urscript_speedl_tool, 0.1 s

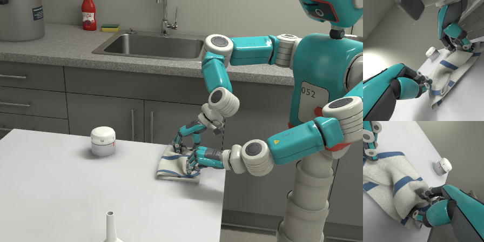R 33 520 895, -6 99 -11, -100 -6 3, 19, tips 10 18 81, 14 47 82, 3 48 82, -9 43 81, -18 43 72. L 46 502 795, -51 82 27, 80 56 -21, 0, tips 9 -31 81, 15 -34 83, 2 -32 82, -9 -32 81, -18 -34 72. Camera 1452, 2 43 90, 100 -4 0

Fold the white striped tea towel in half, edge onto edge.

speedl(in_tool([0.000, 0.000, 0.000, 0.00, 0.00, 0.00]), a=5) # right
rq_move(166) # right
set_thumb([0.000, 0.000, 0.000]) # right
set_index([0.000, 0.000, 0.000]) # right
set_middle([0.000, 0.000, 0.000]) # right
set_ring([0.000, 0.000, 0.000]) # right
set_little([0.000, 0.000, 0.000]) # right
speedl(in_tool([0.042, 0.016, 0.056, 0.03, -0.03, 0.12]), a=5) # left
rq_move(255) # left
set_thumb([0.000, 0.000, 0.000]) # left
set_index([0.000, 0.000, 0.000]) # left
set_middle([0.000, 0.000, 0.000]) # left
set_ring([0.000, 0.000, 0.000]) # left
set_little([0.000, 0.000, 0.000]) # left
